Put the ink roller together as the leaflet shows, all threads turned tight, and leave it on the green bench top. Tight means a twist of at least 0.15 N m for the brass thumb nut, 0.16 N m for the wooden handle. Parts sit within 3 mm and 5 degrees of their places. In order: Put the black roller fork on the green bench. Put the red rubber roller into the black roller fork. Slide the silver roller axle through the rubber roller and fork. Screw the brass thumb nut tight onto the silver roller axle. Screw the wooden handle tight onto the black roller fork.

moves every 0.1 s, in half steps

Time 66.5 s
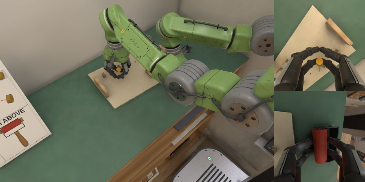C553 R548668389525593473560463429031t518479645i518526647m482526647r482479645e605600382 L486659395500600500403500522000t518508645i518493645m482493644r482509644e538605339

Ri499471489m499470488r499527488 L521516485500478500500t500498499i500504499m500502499r500498499
Ri499471489m499470488r499527488 L520518486500482500500t500489495i500515492m500515492r500485492
Ri499471489m499470488r499527488 L515520486500488500500t500482490i500524485m500525485r500475485
Ri499471489m499470488r499527488 L509520488500494500500t500486493i500519489m500518490r500482490
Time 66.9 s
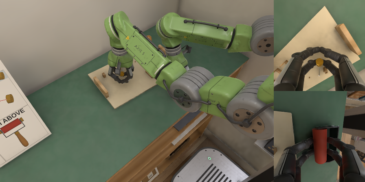C553 R548668389525593473560463429031t518479645i518526647m482526647r482479645e605600382 L489663392500600501401500511000t518506644i518495643m482497642r482505642e542608336

Ri499471489m499470488r499527488 L505520488t500494497i500509496m500507497r500493497
Ri499471489m499470488r499527488 L502516492500498500500t500502501i500499501m500497502r500503502
Ri499471489m499470488r499527488 L501514495t500503501i500497502m500496502r500504502
Ri499471489m499470488r499527488 L502512496m500496501r500504501
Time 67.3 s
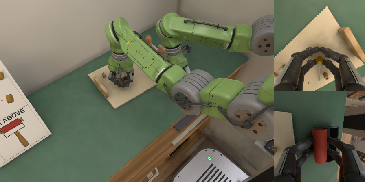C553 R548668389525593473560463429031t518479645i518526647m482526647r482479645e605600382 L489667391500600500400500510000t518508645i518493645m482493644r482509644e543610335

Ri499471489m499470488r499527488 L503506498t500505500i500494501m500493501r500507501
Ri499471489m499470488r499527488 L503502498t500511501i500488501m500487502r500512502
Ri499471489m499470488r499527488 Lt500515501i500484501m500484502r500514502
Ri499471489m499470488r499527488 Lt500511501
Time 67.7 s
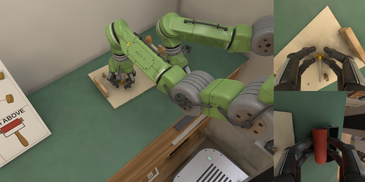C553 R548668389525593473560463429031t518479645i518526647m482526647r482479645e605600382 L490668391500600500400500510025t518521646i518480646m482479646r482521646e543610334

Ri499471489m499470488r499527488 Lt500505501i500493501m500494501r500505501
Ri499471489m499470488r499527488 Li500498500m500499500
Ri499471489m499470488r499527488 Lt500499500r500499500
Ri499471489m499470488r499527488 Lt500499500i500501500m500501500
Ri499471489m499470488r499527488 Lt500499500m500501500
Ri499471489m499470488r499527488 Li500501500m500501500r500499500
Ri499471489m499470488r499527488 Lm500501500r500499500
Ri499471489m499470488r499527488 Lt500499500m500501500r500499500
Ri499471489m499470488r499527488 Li500501500m500501500r500499500
Ri499471489m499470488r499527488 Lm500501500r500499500
Ri499471489m499470488r499527488
Ri499471489m499470488r499527488
Ri498471489m499470488r499527488
Ri498471489m499470488r499527488
Ri498471489m499470488r499527488
Ri498471489m499470488r499527488
Ri498471489m499470488r499527488
Ri498471489m499470488r499527488
Ri498471489m499470488r499527488 L503498501
Ri498471489m498470488r499527488 L502498503
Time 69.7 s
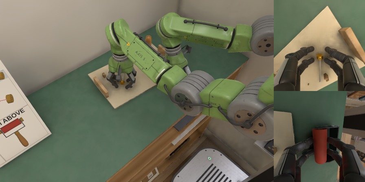C553 R548668389525593473560463429031t518479645i518526647m482526647r482479645e605600382 L490668391500600500400500510027t518522646i518478647m482478647r482522647e543610334

Ri498471489m498470488r499527488 L502496508498498501500
Ri498471489m498470488r499527488 L503496512
Ri498471489m498470488r499527488 L503496517500496500500
Ri498471489m498470488r499527488 L503498517499496498500
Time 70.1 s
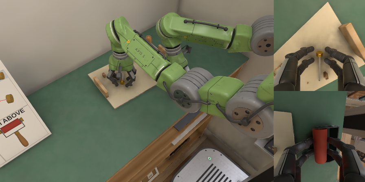C553 R548668389525593473560463429031t518479645i518526647m482526647r482479645e605600382 L490668393500600500400500508027t518522646i518478647m482478647r482522647e542609336

Ri498471489m498470488r499527488 L503498517
Ri498471489m498470488r499527488 L504502514498498501500
Ri498471489m498470488r499527488 L503500510
Ri498471489m498470488r499527488 L503500505
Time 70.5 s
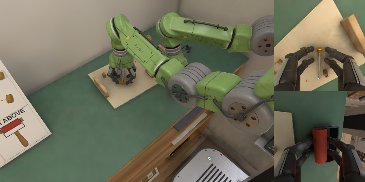C553 R548668389525593473560463429031t518479645i518526647m482526647r482479645e605600382 L490668396500600498400500506027t518522646i518478647m482478647r482522647e541608339

Ri498471488m498470488r499527488
Ri498471489m498470488r499527488
Ri498471489m498470488r499527488 L502498499
Ri498471489m498470488r499527488
Ri498471489m498470488r498527488
Ri498471489m498470488r498527488
Ri498471489m498470488r498527488
Ri498471489m498470488r498527488
Ri498471489m498470488r498527488
Ri498471489m498470488r498527488
Ri498471489m498470488r498527488
Ri498471489m498470488r498527488 Lt500496500i500505500m500504500r500496500
Ri498471489m498470488r498527488 Lm500505500r500495500
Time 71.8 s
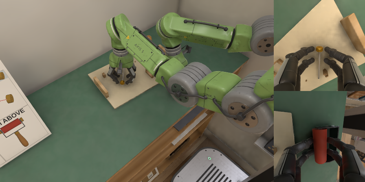C553 R548668389525593473560463429031t518479645i518526647m482526647r482479645e605600382 L490668397500600498400500506023t518520646i518480647m482480647r482520647e541608339

Ri498471489m498470488r498527488 Lt500496500i500505500m500505500r500495500
Ri498471489m498470488r498527488 Lt500496500i500505500m500505500r500495500
Ri498471489m498470488r498527488 Lt500496500i500505500m500505500r500495500
Ri498471489m498470488r498527488 Lt500501500i500501500m500505500r500495500
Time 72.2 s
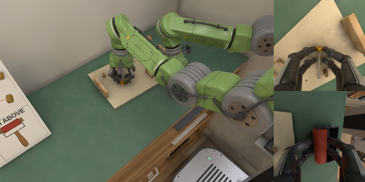C553 R548668389525593473560463429031t518479645i518526647m482526647r482479645e605600382 L490668397500600498400500506017t518516647i518484647m482486647r482514647e541608339

Ri498471489m498470488r498527488 Lt500501500m500505500r500495500
Ri498471489m498470488r498527488 Li500500499m500505500r500495500
Ri498471489m498470488r498527488 Lm500505500r500495500
Ri498471489m498470488r498527488 Lm500505500r500495500
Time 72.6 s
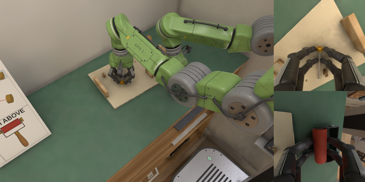C553 R548668389525593473560463429031t518479645i518526647m482526647r482479645e605600382 L490668397500600498400500506019t518518647i518483647m482490647r482510647e541608339

Ri498471489m498470488r498527488 Lt500498499i500503499m500502499r500497499
Ri498471489m498470488r498527488 Lt500493497i500510496m500510495r500490495
Ri498471489m498470488r498527488 Lt500488495i500518493m500517491r500483491
Ri498471489m498470488r498527488 Lt500486495i500520492m500520490r500480490
Ri498471489m498470488r498527488 Lt500487495r500481490
Ri498471489m498470488r498527488
